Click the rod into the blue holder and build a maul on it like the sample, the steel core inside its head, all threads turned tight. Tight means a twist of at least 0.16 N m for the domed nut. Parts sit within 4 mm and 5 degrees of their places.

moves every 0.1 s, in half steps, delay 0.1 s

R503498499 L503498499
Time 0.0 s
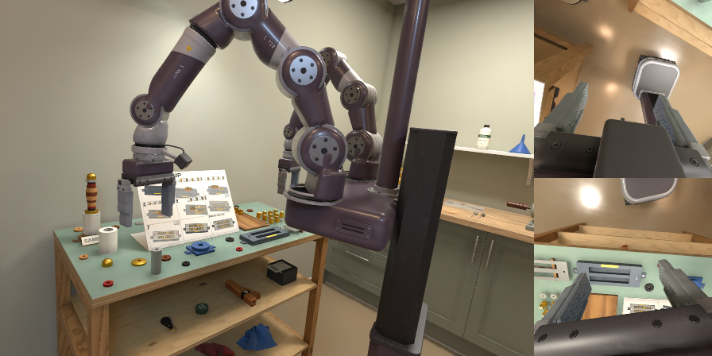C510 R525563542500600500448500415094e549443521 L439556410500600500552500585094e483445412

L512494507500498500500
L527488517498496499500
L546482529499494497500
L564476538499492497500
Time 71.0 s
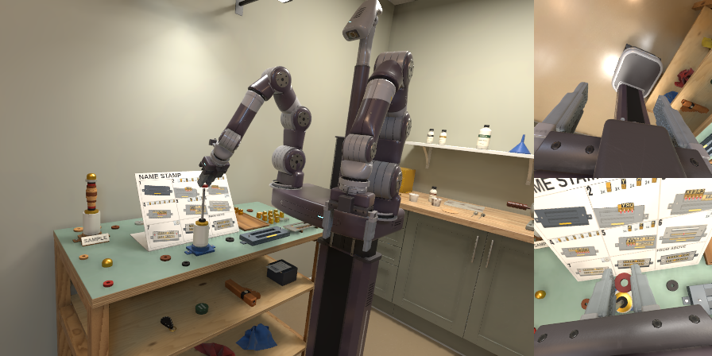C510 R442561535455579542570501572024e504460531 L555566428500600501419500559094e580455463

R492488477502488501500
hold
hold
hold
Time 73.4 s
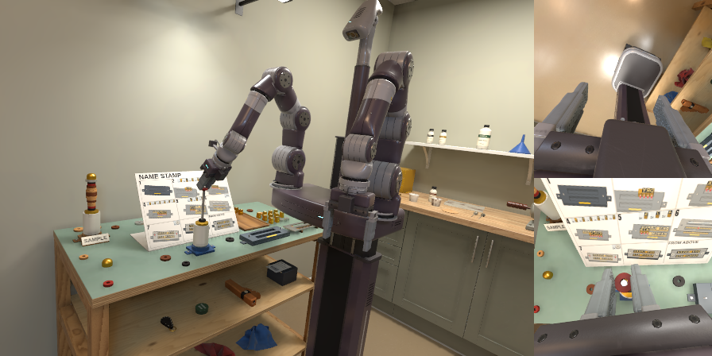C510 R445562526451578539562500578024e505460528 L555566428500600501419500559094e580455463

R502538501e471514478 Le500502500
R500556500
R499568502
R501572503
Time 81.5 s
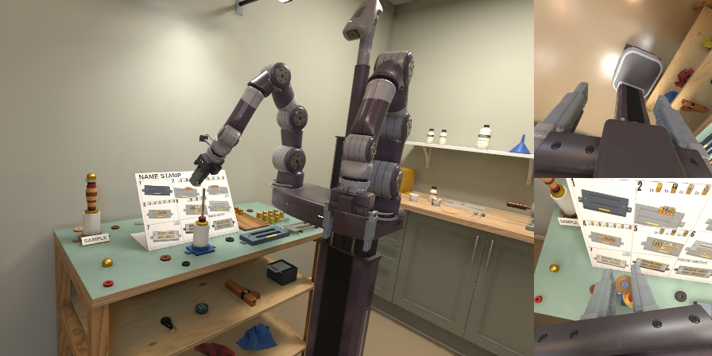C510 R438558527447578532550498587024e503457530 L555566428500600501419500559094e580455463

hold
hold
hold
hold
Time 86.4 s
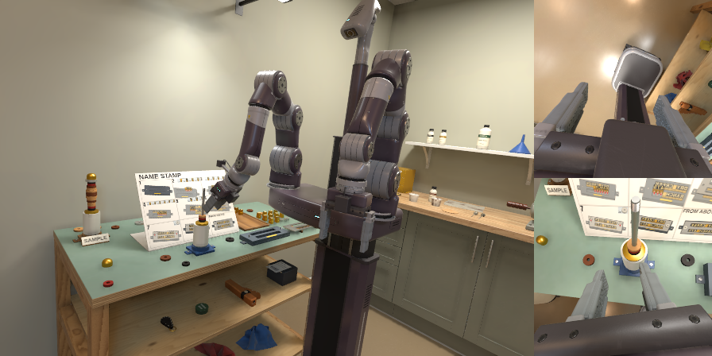C510 R455577509448578536553497585045e498467507 L551566424500600500419500559094e576455459

B551499502
B558500502
B563500502
B566499503
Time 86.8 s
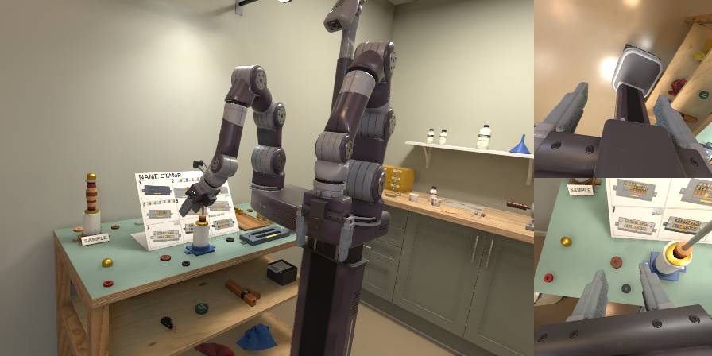C510 R437578493448578535553497585045e482467493 L534566409500600501419500558094e561455446

B568499503
B570499503
B568499503
B566499503
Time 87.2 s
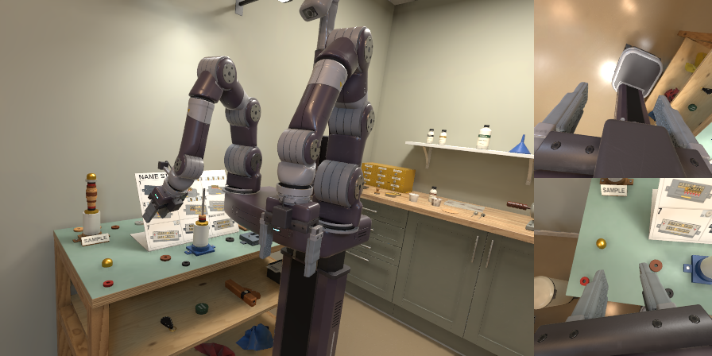C510 R416578472448578535552497585045e461467473 L513566389500600501418500558094e540455427

B560500502
B554500502
B547500502
B539499502
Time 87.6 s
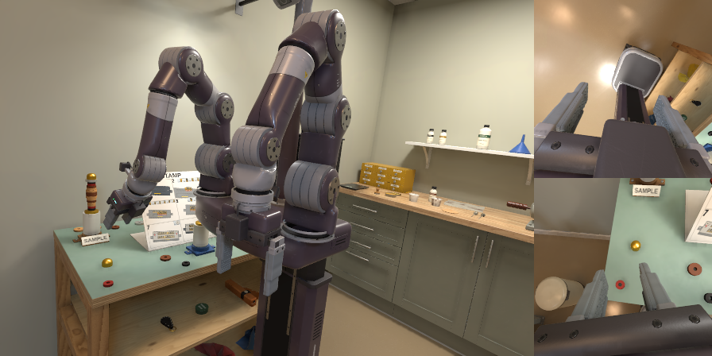C510 R397578454448578535552496586045e442467455 L495566372501600501418500557094e522455409

B530499501
B519500501
B509500500
hold
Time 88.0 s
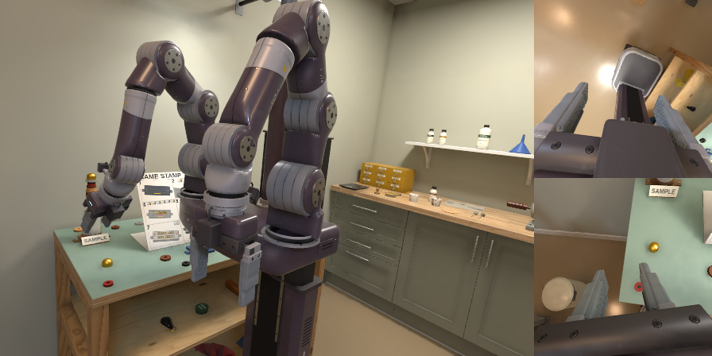C510 R389578446448578535551496586045e433467446 L487566364501600501418500557094e512455400

hold
hold
hold
hold
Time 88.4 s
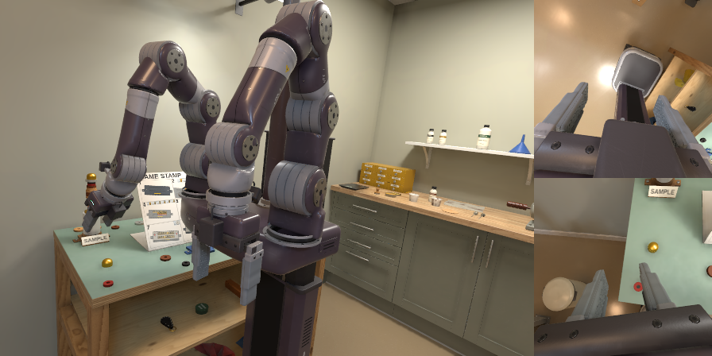C510 R390578447447578535551497586045e432467445 L488566365500600501418500557094e512455400

hold
hold
hold
R491502518505496498500
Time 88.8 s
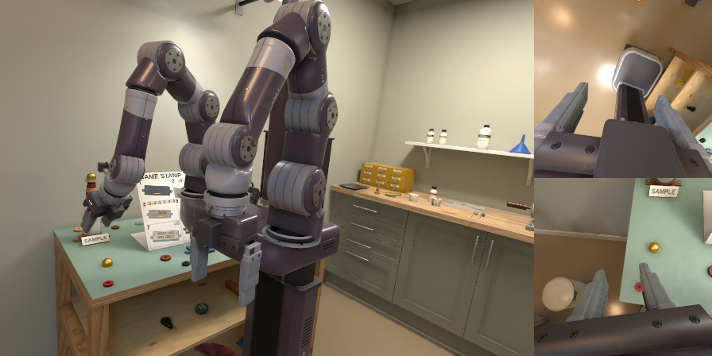C510 R389578447447578535551497586045e432467445 L487566364500600501418500557094e512455400

R475506534514492496500
R456510554518486491500
R441512568518484487500
R429510571509484487500
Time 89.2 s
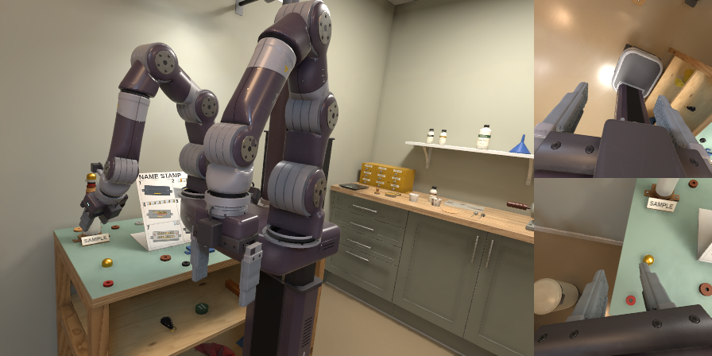C510 R383580455449577538545486588045e427469447 L487566364500600501418500557094e512455400

R422504567500488487500
R415492562489492490500
R413482558484494496500
R413468558481494501500
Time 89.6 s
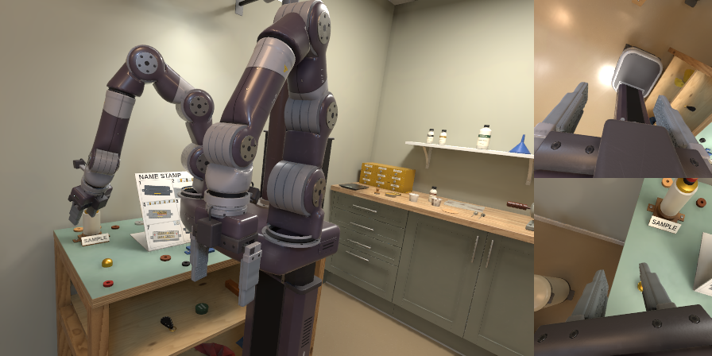C510 R365580469453582533536484592045e417469458 L487566364500600501418500557094e512455400

R417460558481494506500
R421452560484494509500
R422446563485494512500
R429444566488492514500
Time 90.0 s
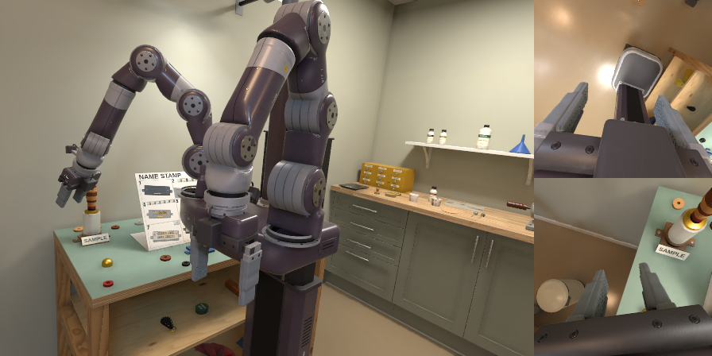C510 R348573481449584520533497595045e415466472 L487566365500600501418500557094e512455400

R433440571490492515500
R438440574493490514500
R441438577496490516500
R447442583499490515500
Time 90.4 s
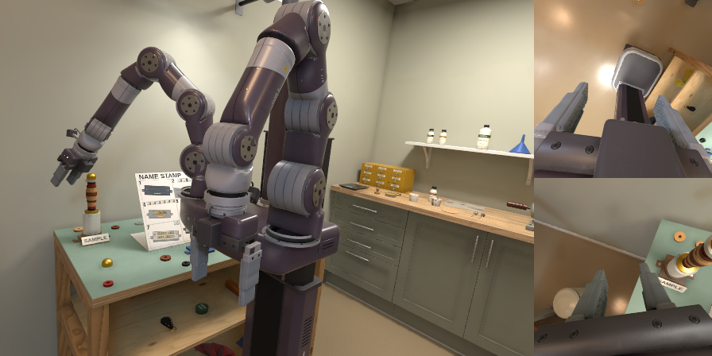C510 R334561496441580510526507596045e416465482 L487566365500600501418500557094e512455400

R454446587501488514500
R458452593502486513500
R462462598504486514500
R466478602508484511500
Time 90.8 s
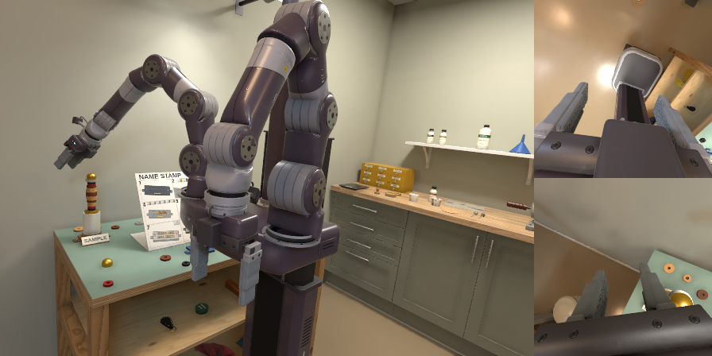C510 R324551515433574504516509598045e417468491 L487566365500600501418500557094e512455400

R474498601510482507500
R482522599510482503500
R489546594509484500500
R496568580508484497500
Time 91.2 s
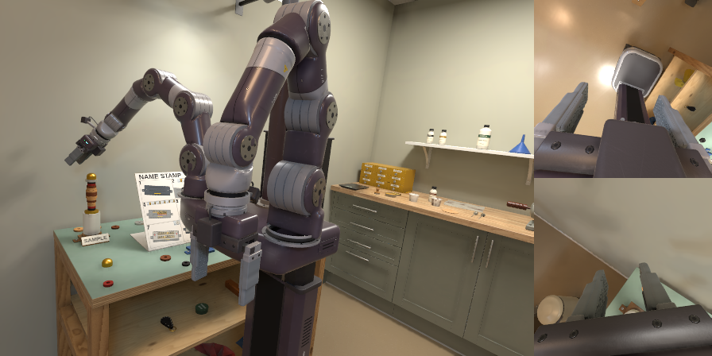C510 R319553537430572500503503600045e412476503 L487566365500600501418500557094e512455400

R501582566507484495500
R509594552506486492500
R513600541505488491500
R516606529503488490500
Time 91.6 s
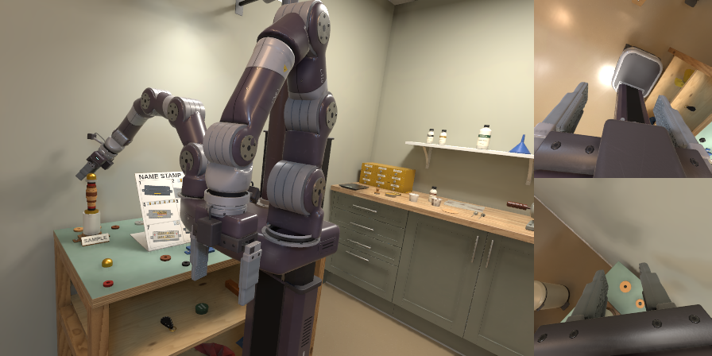C510 R319572550435575495491499600045e405490515 L487566365500600501418500557094e512455400

R519608519503490490500
R523608512502490488500
R527608505502490488500
R528600499501490489500
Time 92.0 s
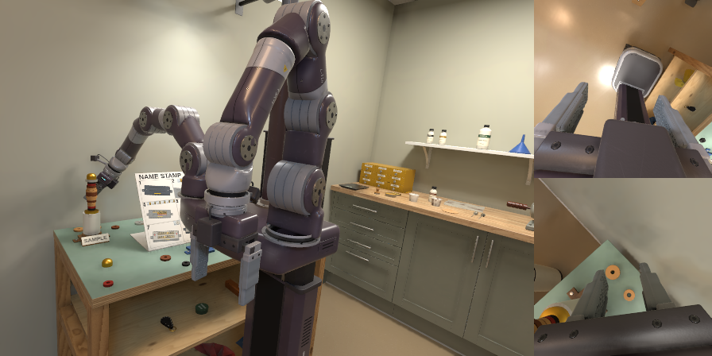C510 R324594555442581490483499598045e401505523 L487566365500600501418500557094e512455400

R525588495502492492500
R521566495501494494500
R516548495500496496500
R511524497
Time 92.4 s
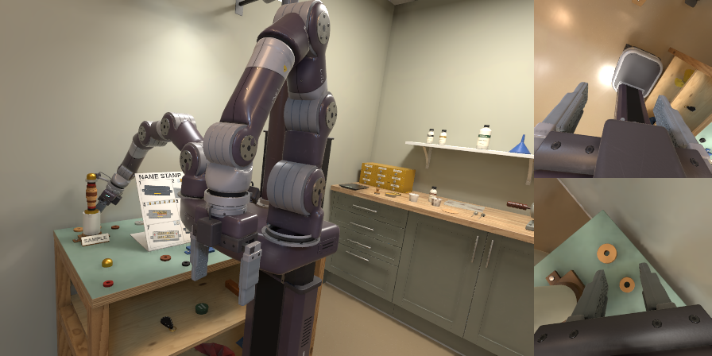C510 R328611554447584487477500597045e399517526 L487566365500600501418500557094e512455400

R505506496501500498500
R502498496
hold
hold
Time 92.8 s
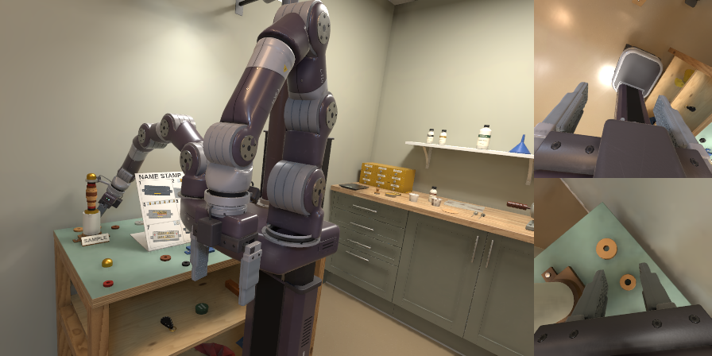C510 R329614554449585487477500597045e399519526 L487566365500600501418500557094e512455400

hold
hold
hold
R502496496
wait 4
Re495494504 Le500502500
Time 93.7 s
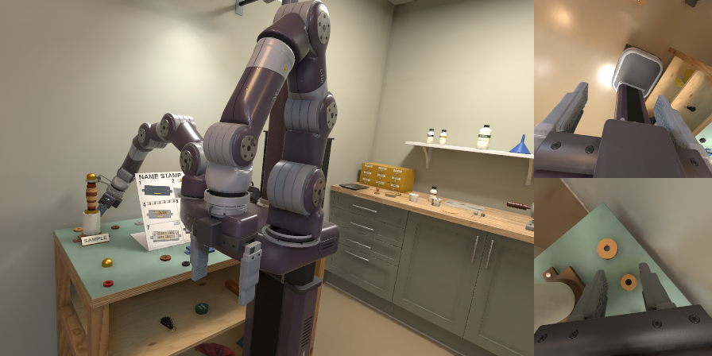C510 R329614553449585487477500597045e399519526 L487566365500600501418500557094e512455400

Re491488509 Le500502500
Re490486511 Le500502500
hold
hold
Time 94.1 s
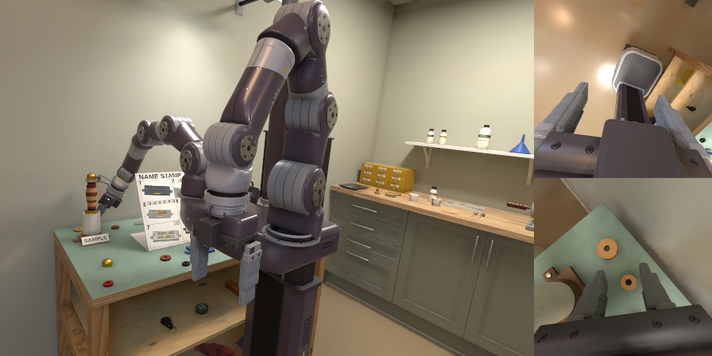C510 R329614553449585487477500597045e397517528 L487566365500600501418500557094e512455400

hold
R502516501
R501534503
R500540504
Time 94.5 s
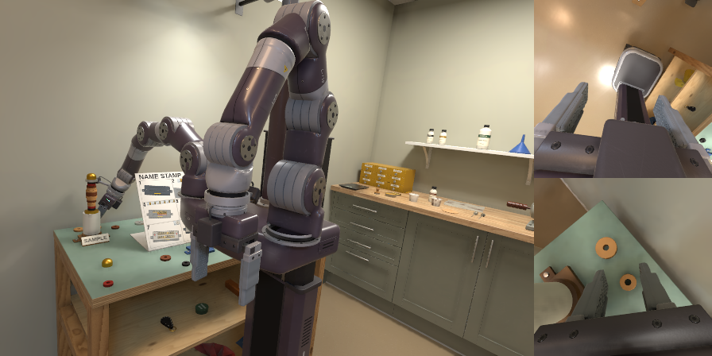C510 R329616554449585487477500597045e397518528 L487566365500600501418500557094e512455400

R500534504
R502520501
R503504499
hold
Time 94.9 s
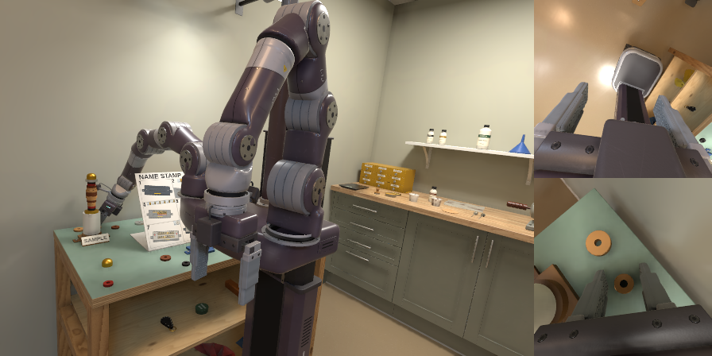C510 R329622555449585487477500597045e396525529 L487566365500600501418500557094e512455400

R503498499500500500460
R501498498500500500460
R501498498500500500460
R501498498500500500490
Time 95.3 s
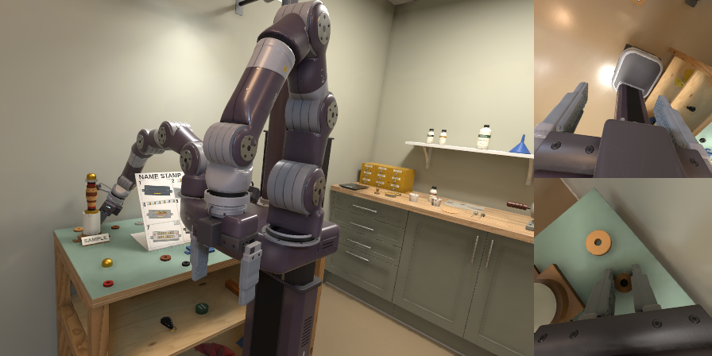C510 R329622554449585487477500597025e396525529 L487566365500600501418500557094e512455400

R503494499500500500490
R503476499499500502490
R504454500499502502500
R508434502494506503500
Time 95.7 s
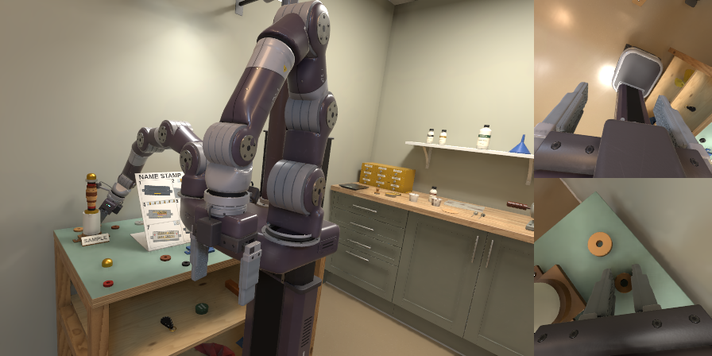C510 R329619555448584487477501597025e396523529 L487566365500600501418500557094e512455400

R512418502490508506500
R520406504486510509500
R527398505486510509500
R529394504486508509500
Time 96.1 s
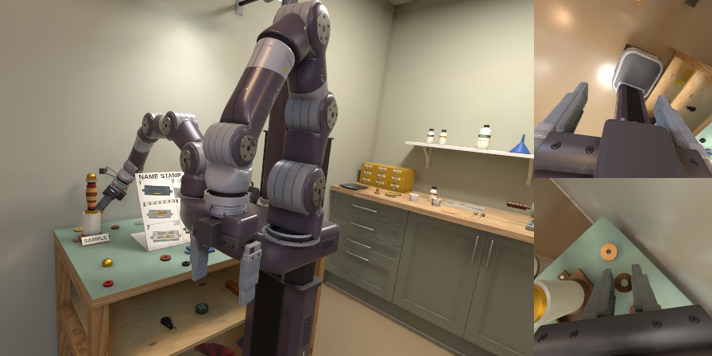C510 R332602556443581485484506598025e401510529 L487566365500600501418500557094e512455400

R532392499489504508500
R537394490493500505500
R542396481495498504500
R545404470499496502500
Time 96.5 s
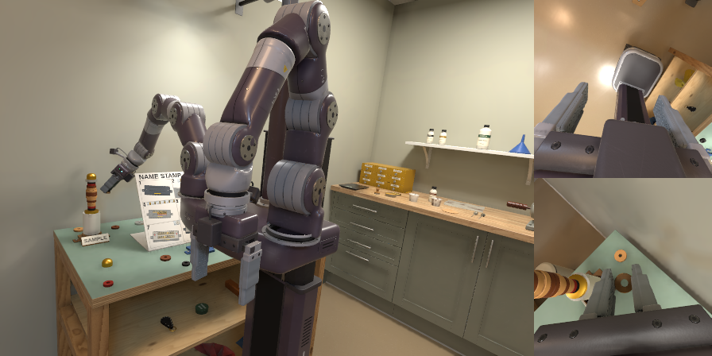C510 R339580555438577483486511598025e409493527 L487566365500600501418500557094e512455400

R548410460503492499500
R549418446506486494500
R548430430507482490500
R547448416511478488500
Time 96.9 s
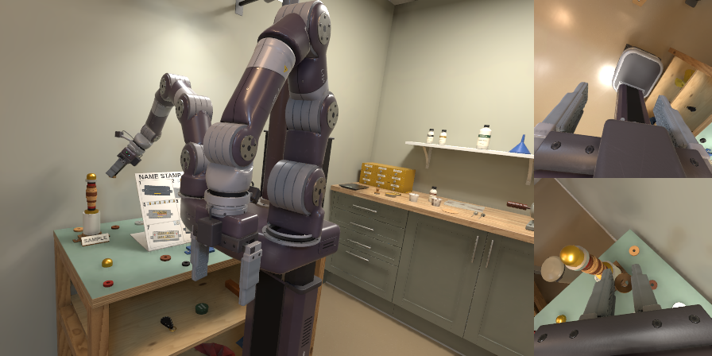C510 R349562546440578481480508598025e419476518 L487566365500600501418500557094e512455400

R543464405514474487500
R538482398514470487500
R534496393515468485500
R528508391515468485500
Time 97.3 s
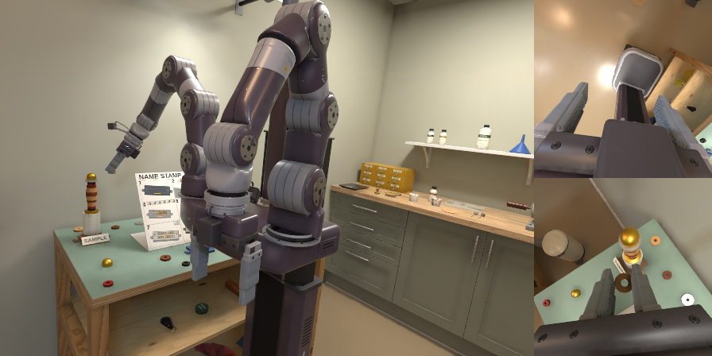C510 R357556527450585480463500593025e426465504 L487566365500600501418500557094e512455400

R525516393514468487500
R525524393513466489500
R523528397514466491500
R522528407511470492500
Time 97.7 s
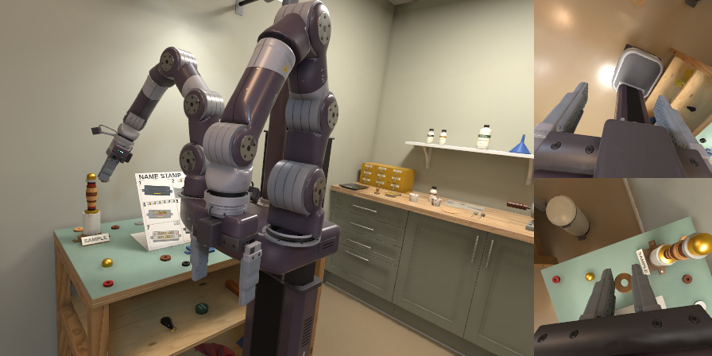C510 R362560505463591480443495582025e428461493 L487566365500600501418500557094e512455400

R522526419508474493500
R520522436506478497500
R515516454504484497500
R509508475501492498500
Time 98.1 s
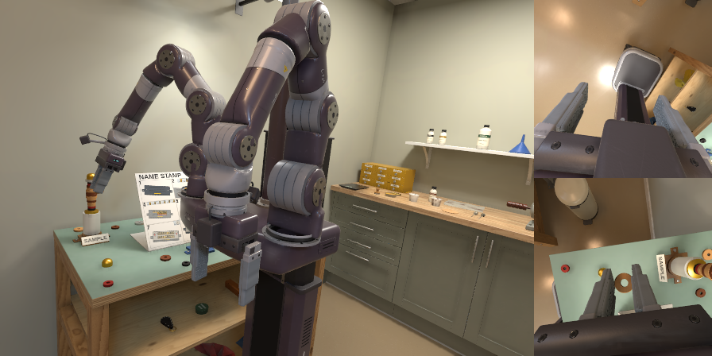C510 R366566489470593480429492570025e428461486 L487566365500600501418500557094e512455400

hold
hold
hold
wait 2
B496500500
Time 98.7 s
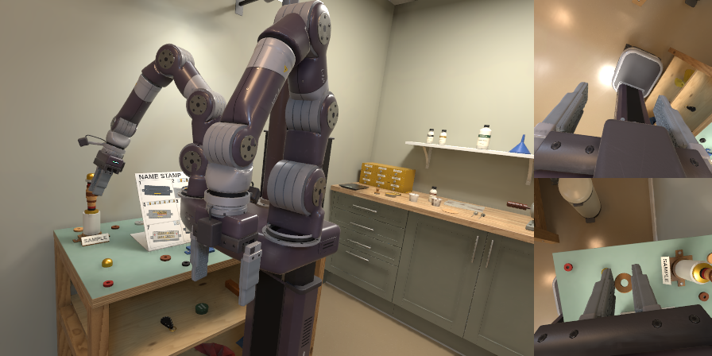C510 R366566487471593479428493569025e428461485 L487566365500600501418500557094e512455400

B488500500
B479500500
B471500500
B463500499
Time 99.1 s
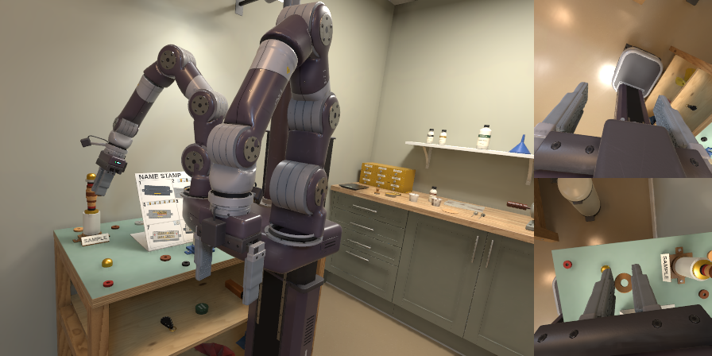C510 R369567489471594480427493568025e431461489 L490566367501600501418500557094e515455403

B456500499
B449500499
B444500500
B438500500
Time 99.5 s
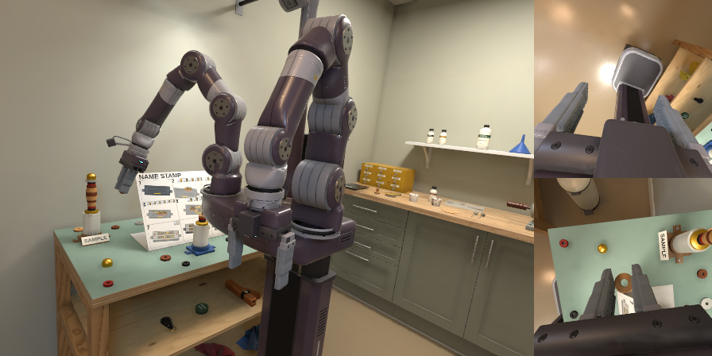C510 R383566503471593480428492569025e444461501 L503566380500600501418500557094e528455416

B434500499
B431500499
B429500499
B428500499
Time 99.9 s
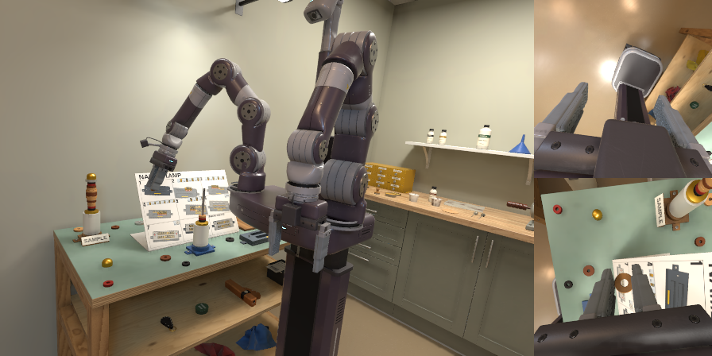C510 R403566522471593480428492569025e464461520 L523566399500600501418500557094e548455434

B428500499
B428500499
B430500500
B432500500
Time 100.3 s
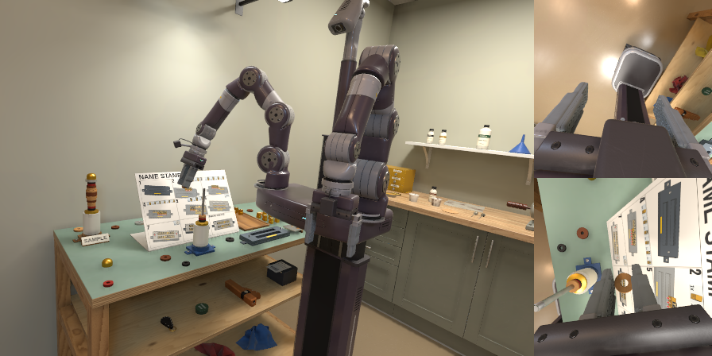C510 R425566544471593480428492569025e486461542 L545566420500600501418500557094e569455455

B438500499
B442500499
B448500499
B455500500
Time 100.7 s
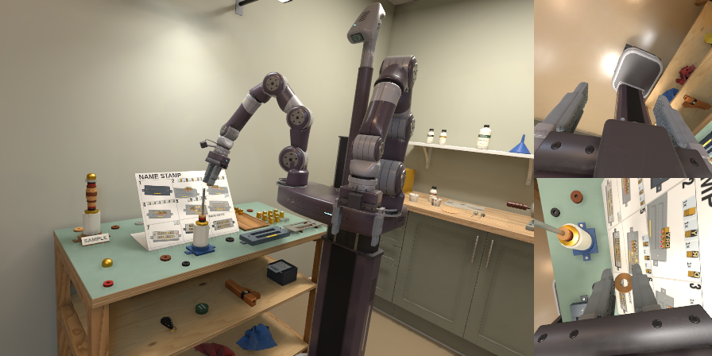C510 R445566563471593480428492569025e506461560 L565566439500600501418500557094e589455474

B462500500
B469500500
B477500499
B487500500
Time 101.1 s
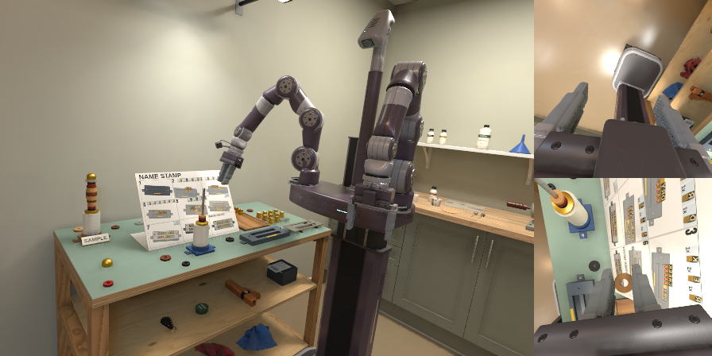C510 R457566574471593480428492569025e518461572 L577566451500600501418500558094e601455485

hold
hold
hold
hold
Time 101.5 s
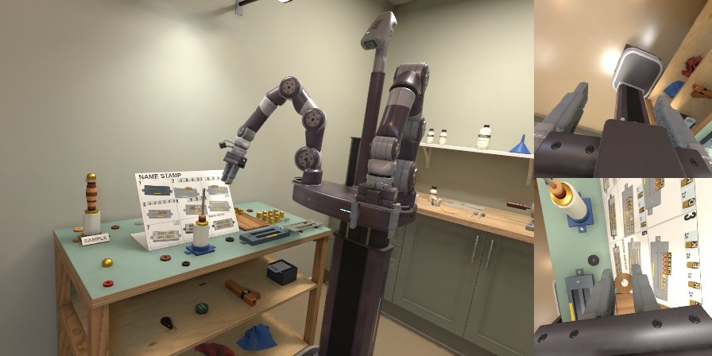C510 R459566576471593480428492569025e521461574 L579566453500600501418500558094e604455488

hold
R503498499
R494496486497492501500
R484492467496484500500
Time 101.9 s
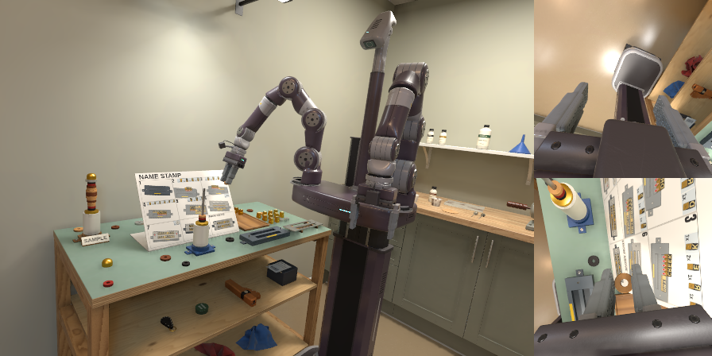C510 R459566576471593480428492569025e521461574 L579566453500600501418500558094e604455488

R473490448493476501500
R469488434491470500500
R469486425488466501500
R471484422487464502500
